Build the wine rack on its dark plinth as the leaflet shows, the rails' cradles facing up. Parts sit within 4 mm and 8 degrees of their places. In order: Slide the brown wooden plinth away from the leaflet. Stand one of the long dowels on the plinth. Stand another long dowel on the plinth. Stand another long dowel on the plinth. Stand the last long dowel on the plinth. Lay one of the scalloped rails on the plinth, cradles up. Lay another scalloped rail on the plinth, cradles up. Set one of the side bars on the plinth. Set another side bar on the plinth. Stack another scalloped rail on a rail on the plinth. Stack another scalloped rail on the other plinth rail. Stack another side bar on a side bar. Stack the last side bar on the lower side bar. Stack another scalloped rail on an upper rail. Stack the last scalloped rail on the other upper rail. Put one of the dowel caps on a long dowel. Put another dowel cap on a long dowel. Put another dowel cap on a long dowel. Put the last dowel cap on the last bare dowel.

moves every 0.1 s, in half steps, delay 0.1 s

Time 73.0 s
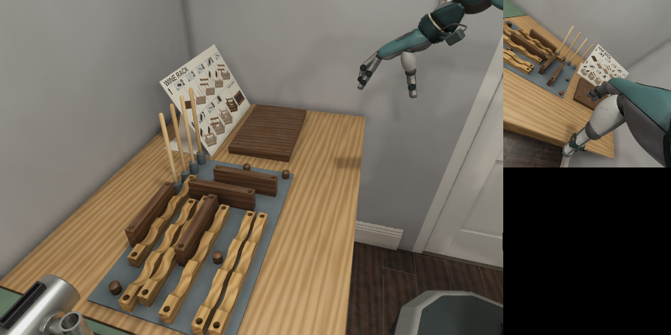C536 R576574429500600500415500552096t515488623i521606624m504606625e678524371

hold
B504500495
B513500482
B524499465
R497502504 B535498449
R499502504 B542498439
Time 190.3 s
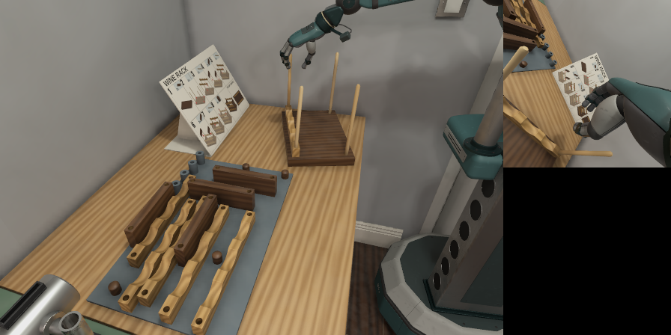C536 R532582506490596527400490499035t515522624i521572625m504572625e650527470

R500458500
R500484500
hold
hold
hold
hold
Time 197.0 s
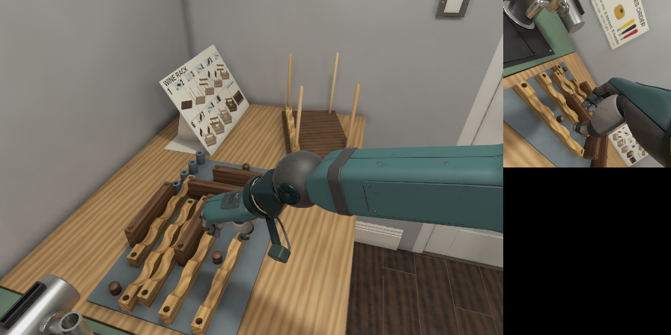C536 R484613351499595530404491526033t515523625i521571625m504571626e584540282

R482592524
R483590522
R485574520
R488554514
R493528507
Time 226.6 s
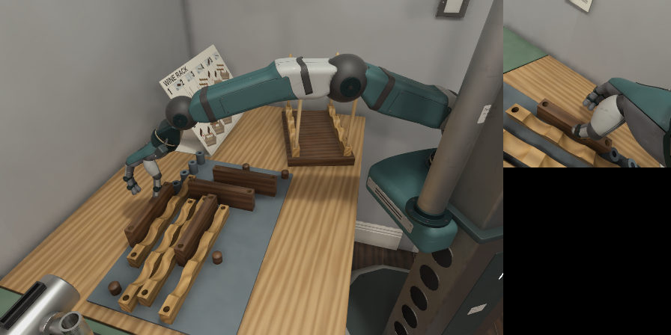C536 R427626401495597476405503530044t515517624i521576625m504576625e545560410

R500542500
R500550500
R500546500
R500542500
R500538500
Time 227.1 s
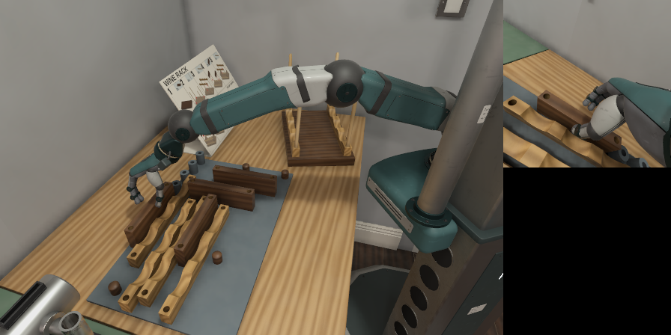C536 R427637402495597476405503530044t515517624i521576625m504576625e543564410

R502522500
R502508500
hold
Rt500506500i500496500m500495500
hold
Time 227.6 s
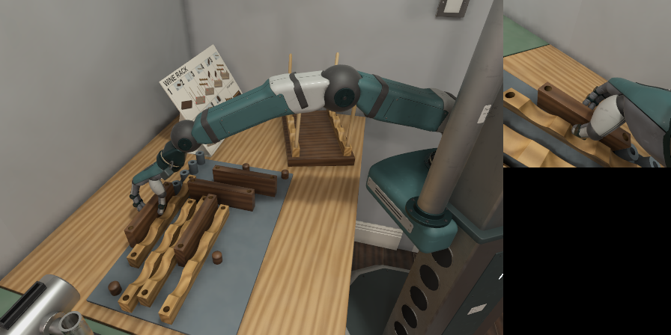C536 R427641401495597476405502530042t515518625i521575625m504575625e543565410

Rt500506500i500496500m500495500
Rt500505500i500496500m500495500
Rt500504500i500496500m500495500
Rt500504500i500496500m500495500
Rt500504500i500496500m500494500
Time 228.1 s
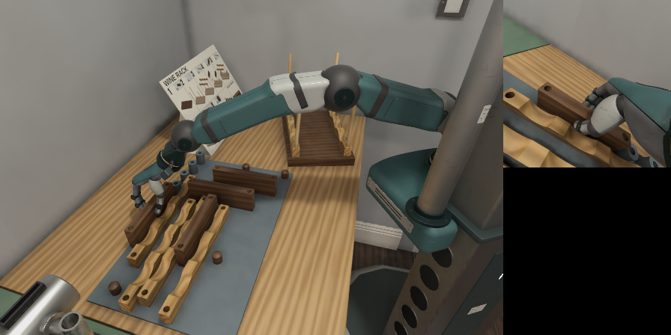C536 R427641401495597476405502530027t515526625i521569625m504567626e543565410

Rt500505500i500496500m500495500
Rt500499500i500496500m500494500
Ri500496500m500500499
Ri500496500
Ri500496500
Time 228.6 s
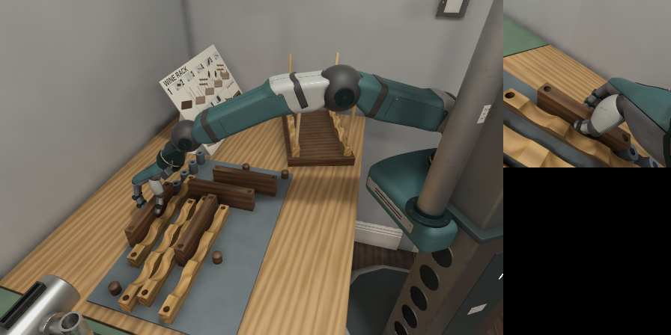C536 R427641402495597476405502530023t515526625i521563625m504564625e543565410

Rt500507498i500498499m500497499
Rt501516496i500493498m500494499
Rt502524492i500488495m500492497
Rt502524493i499485495m500491497
hold
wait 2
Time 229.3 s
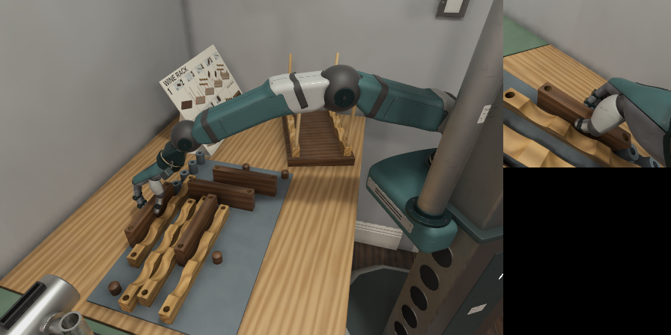C536 R427641401495597476405502530019t515529624i520562625m504563625e543565410

R498474502
R495450503
R493434503
R493430503
R495430505500502500500
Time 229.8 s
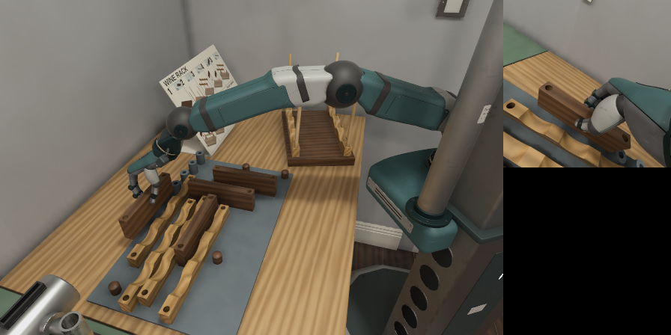C536 R426631402495597476405502531019t515529624i520562625m504563625e544563410

R498432512
R506428527500504500500
R516426543500506500500
R524424554500508500500
R525424562500510500500
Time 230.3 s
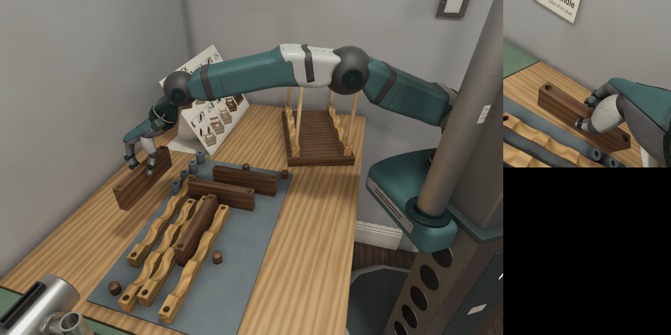C536 R428610411493597476406502535019t515529624i520562625m504563625e548554414

R525424564500510500500
R527424565500510500500
R527422565500510500500
R526424567500510500500
R524424566500508500500
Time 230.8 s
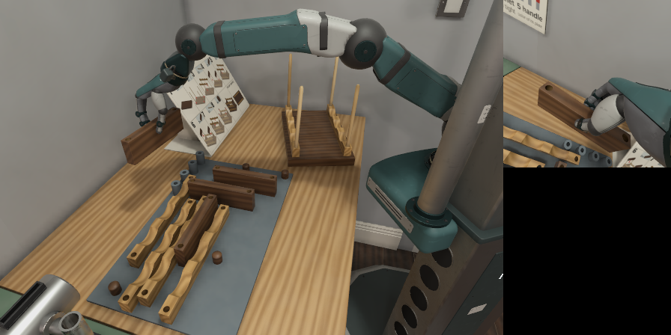C536 R434590428491597477410502544019t515529624i520562625m504563625e555544420

R527424565500508498500
R527424565500510498500
R525428562500510500500
R520440552500508500500t501522492i500485494m501490496
R516456539500506500500
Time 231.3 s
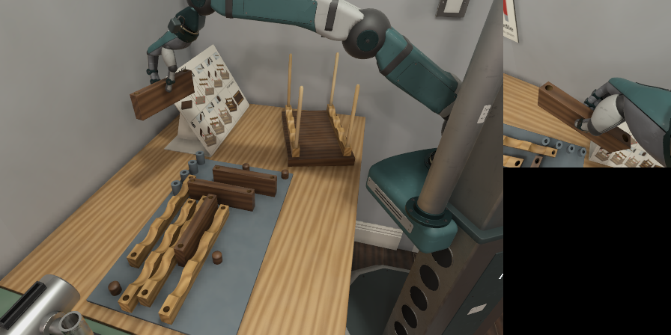C536 R440572443489597478414502551019t515529624i520562625m504563625e557542425

R509476522
hold
hold
hold
R524492500
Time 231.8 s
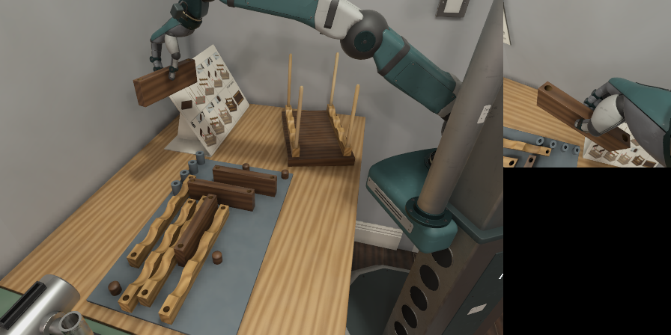C536 R441568447489597478415502553019t515529624i521562625m504562625e557543427

R551486496502500500500
R576476493502498498500
R584476493
R586478493502500498500
R586478493502500498500
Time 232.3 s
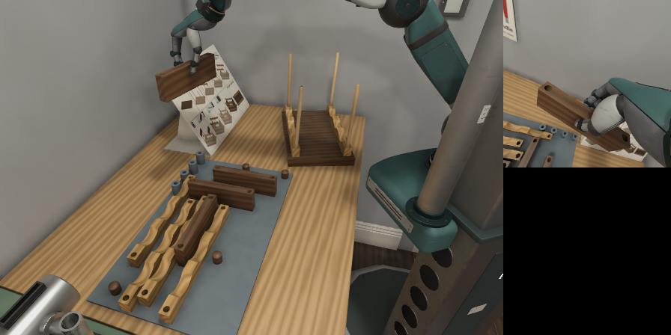C536 R460563445489597479415501552019t515529624i521562625m504562625e578523423

R572480493
R549486495501500496500
R525492498
hold
hold
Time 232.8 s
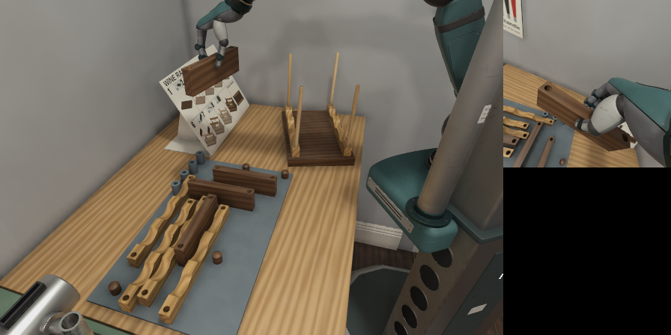C536 R472560444491598480415502552019t515529624i521562625m504562625e589517420

hold
R502498502 B500500500
B496500496
B489500487
B481500480
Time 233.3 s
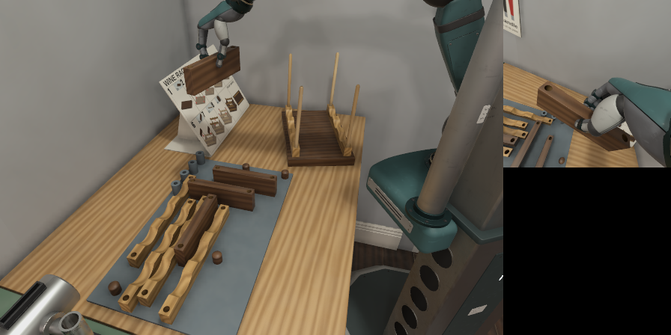C536 R474560447490598480416503555019t515529624i521562625m504562625e590517420

B473500475
Ri500487495m500490495 B466501468
R502498500 B459501459
B452501452
B447501444
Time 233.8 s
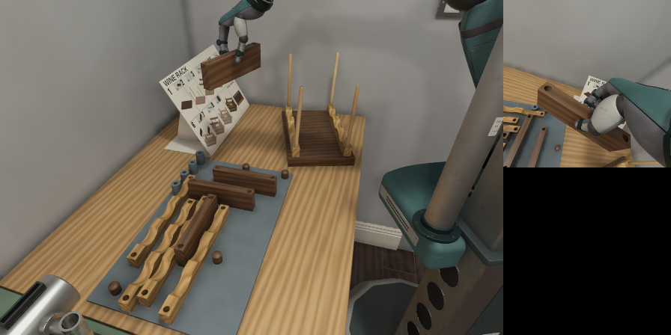C536 R487560452487598482426503568019t515528624i521562625m504562625e597517406

B443502436
R502500502 B439503430
B436503425
B434503423
B433504420
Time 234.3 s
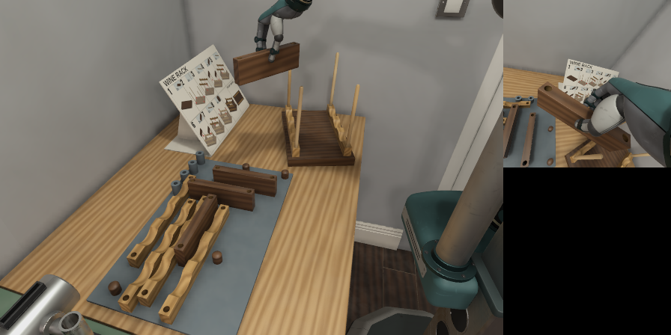C536 R508560454483598486445503583019t515528624i521562625m504562625e604517386

R502498502 B433504418
B434504420
B435504422
B438504425
B442504430
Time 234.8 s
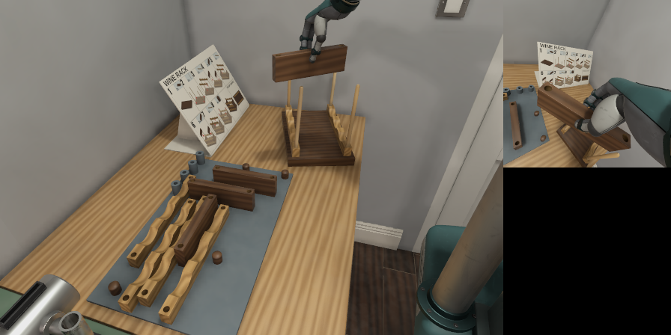C536 R537560450480598492475503597019t515528624i521562625m504562625e605517351

B447503436
R500500500 B452503443
B459502450
B465502458
B472501467
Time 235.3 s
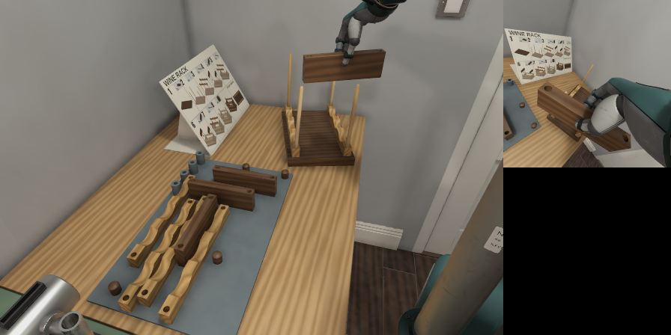C536 R554560443478598497495503600019t515528624i521562625m504562625e600517332

R500498500 B480501477
B488501486
R500500502
Rt503523493
hold
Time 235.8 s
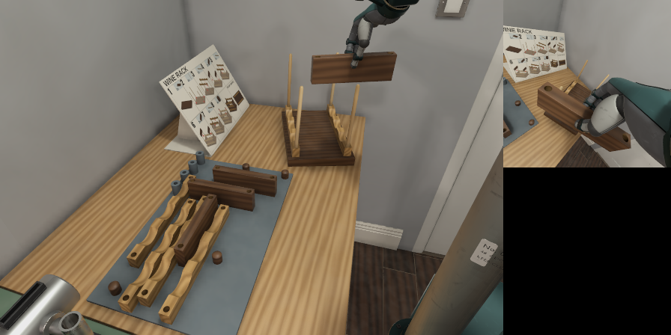C536 R556560440478598497500503600019t515528624i521562625m504562625e598517328

hold
hold
hold
hold
hold
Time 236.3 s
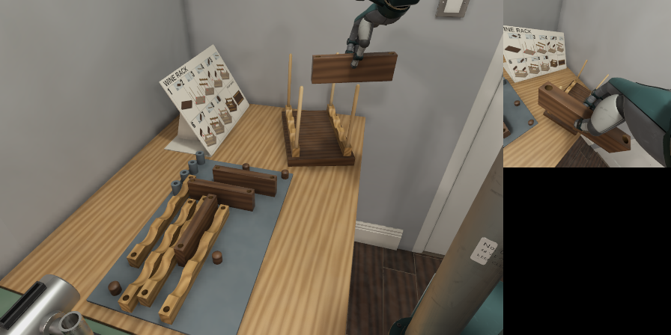C536 R557560440478598497500503600019t516528625i521562625m504561624e598517328

hold
R495504521 B500500500
R489510547500498498500
R485520571498498498500
R482520580498498498500t501523492m501491496
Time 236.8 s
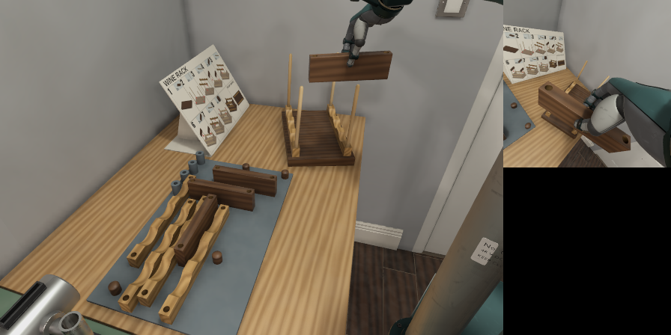C536 R555562449479598497499503600019t516528625i521562625m504561624e595522338

R481520582500498498500
R482520580500498498500
R484516566
R489510549
R494502523
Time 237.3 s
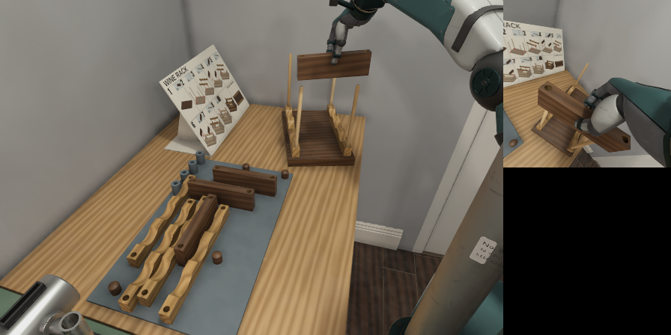C536 R551567467481598495498505600019t516528624i521562625m504562625e589541358

hold
hold
hold
hold
hold
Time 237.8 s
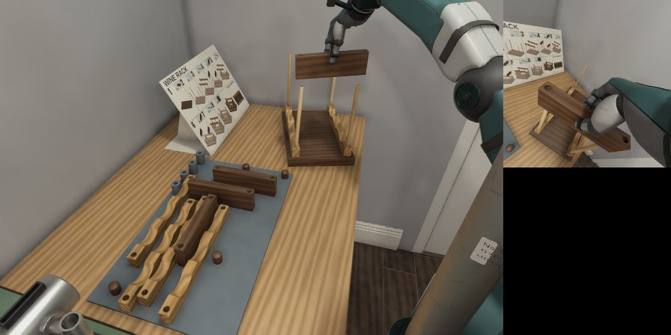C536 R550568469481598496498504600019t516528624i521562625m504562625e588548363

hold
R500496498
hold
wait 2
R504508501
R506520499
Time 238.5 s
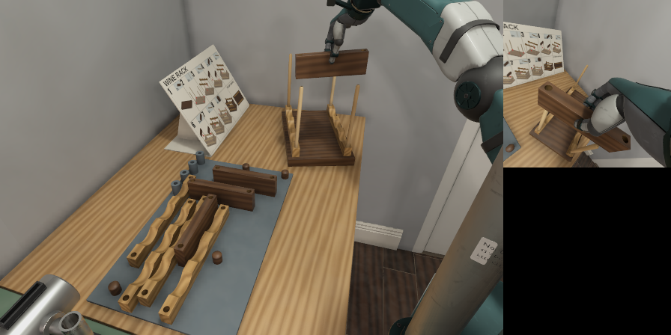C536 R550568469481598496498504600019t516528624i521562625m504562625e588547362

R506524499
R506520499
R506512499
hold
hold
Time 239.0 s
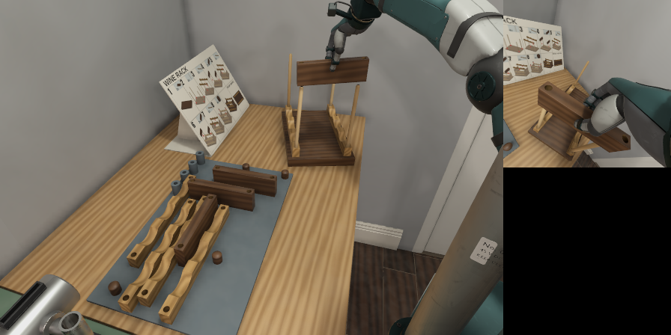C536 R552573469481598496498504600019t516528624i521562625m504562625e589543359

R500498500500500500500
hold
hold
R500506498
R500512500500502500500
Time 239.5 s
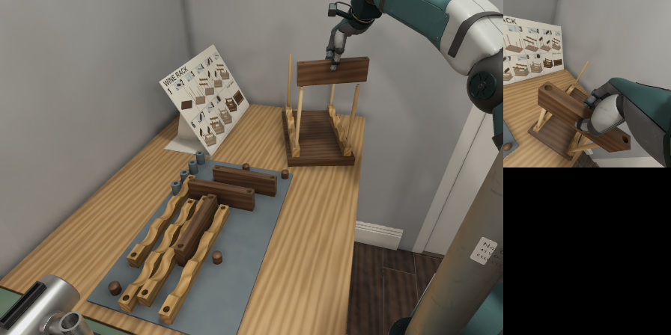C536 R552573469481598496498504600019t516528624i521562625m504562625e589543359

R498510500498502502500
R494506501
R492504501
R494502499502500500500
R499502496504500501500
